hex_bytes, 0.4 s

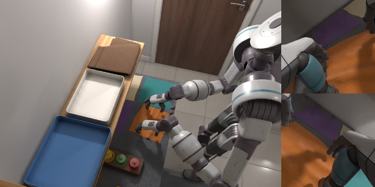R 157 1477 915, -2 100 0, -96 -2 27, 78, tips 21 9 153, 30 107 154, 6 107 154. L 106 1475 729, -1 100 0, 96 1 -26, 90, tips 21 -3 153, 30 -113 155, 6 -113 154. Base. Camera 1522, 3 82 58, 100 -4 0

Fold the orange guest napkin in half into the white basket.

7F77C68027FE7FE83949C8037CC8018018378007FF8397FF8097F28068028018474B97FE7CF7FD80080E800800815800800800800
